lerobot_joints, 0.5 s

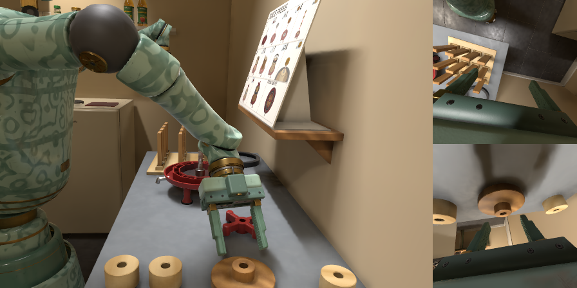R joints 112 30 -137 83 -139 96 -71, 586 -388 67, 14 -69 -71, 98 20 0, 65. L joints 157 84 -126 116 153 -133 81, 389 425 276, 0 0 -100, 0 100 0, 110. Torso joints 247. Base. Camera 485 -851 362, 10 96 -24, 99 -10 4
{"right_j1.pos": 111.7, "right_j2.pos": 30.2, "right_j3.pos": -136.7, "right_j4.pos": 83.3, "right_j5.pos": -139.5, "right_j6.pos": 96.3, "right_j7.pos": -70.5, "right_grip.pos": 59, "left_j1.pos": 157.4, "left_j2.pos": 83.7, "left_j3.pos": -125.8, "left_j4.pos": 116.1, "left_j5.pos": 152.6, "left_j6.pos": -132.9, "left_j7.pos": 81.4, "left_grip.pos": 100, "t1.pos": 247.1, "forward.pos": 0.0, "left.pos": 0.0, "turn_left.pos": 0.0}

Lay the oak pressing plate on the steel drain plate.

{"right_j1.pos": 107.1, "right_j2.pos": 30.5, "right_j3.pos": -136.3, "right_j4.pos": 79.1, "right_j5.pos": -139.9, "right_j6.pos": 92.6, "right_j7.pos": -69.5, "right_grip.pos": 59, "left_j1.pos": 157.4, "left_j2.pos": 83.7, "left_j3.pos": -125.8, "left_j4.pos": 116.1, "left_j5.pos": 152.6, "left_j6.pos": -132.9, "left_j7.pos": 81.4, "left_grip.pos": 100, "t1.pos": 247.0, "forward.pos": 0.1, "left.pos": 0.1, "turn_left.pos": 0.0}
